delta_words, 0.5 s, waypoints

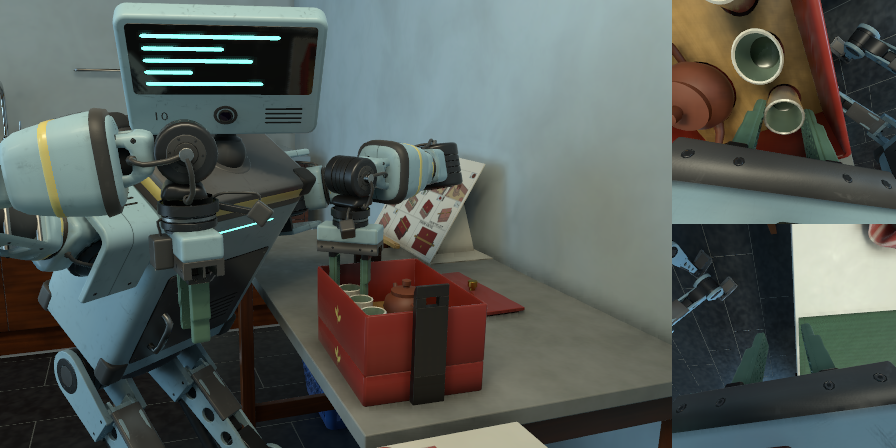R -168 288 719, 1 100 -1, 46 -1 -89, 41. L 28 371 1103, 0 100 0, -95 0 31, 42. Base. Camera 479, 0 22 98, 100 -1 0

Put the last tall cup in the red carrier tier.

R right 0 L down 2 tipaway 0 open 15 B500500500
